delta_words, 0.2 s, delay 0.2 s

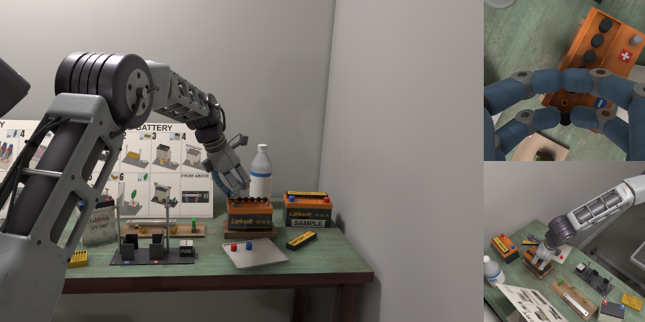R -1 343 982, 37 89 26, 57 0 -82, 0, tips 18 -8 131, 18 5 131, -18 12 131, -18 -11 131. Camera 454, 1 25 97, 100 -4 0

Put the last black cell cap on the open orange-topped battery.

R right 9 down 7 away 9t500502499i500497498m500496499r500503499
